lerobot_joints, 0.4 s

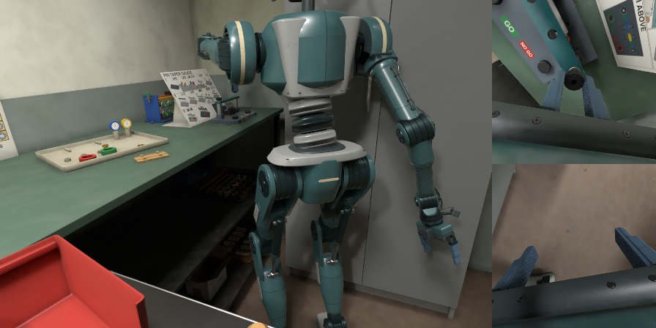R joints -42 7 27 56 10 -31 57, -156 -444 494, -27 -21 -94, -96 -5 29, 110. L joints 97 13 -95 43 97 -93 134, 624 144 1045, 0 0 -100, 97 25 0, 26. Torso joints 424. Base. Camera -870 368 1181, 93 -16 -34, -19 -98 -5
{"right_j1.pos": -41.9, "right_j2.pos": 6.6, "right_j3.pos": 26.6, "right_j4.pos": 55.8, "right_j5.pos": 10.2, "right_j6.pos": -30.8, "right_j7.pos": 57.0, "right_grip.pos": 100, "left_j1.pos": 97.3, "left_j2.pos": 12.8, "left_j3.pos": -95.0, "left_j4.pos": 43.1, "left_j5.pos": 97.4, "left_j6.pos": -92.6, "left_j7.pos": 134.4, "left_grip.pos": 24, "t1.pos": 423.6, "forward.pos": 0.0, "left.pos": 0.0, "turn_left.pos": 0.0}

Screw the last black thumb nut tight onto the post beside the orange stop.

{"right_j1.pos": -41.9, "right_j2.pos": 6.6, "right_j3.pos": 26.6, "right_j4.pos": 55.8, "right_j5.pos": 10.2, "right_j6.pos": -30.8, "right_j7.pos": 57.0, "right_grip.pos": 100, "left_j1.pos": 96.7, "left_j2.pos": 12.0, "left_j3.pos": -95.3, "left_j4.pos": 42.0, "left_j5.pos": 96.9, "left_j6.pos": -92.4, "left_j7.pos": 134.0, "left_grip.pos": 17, "t1.pos": 423.6, "forward.pos": -0.1, "left.pos": -0.1, "turn_left.pos": 0.0}
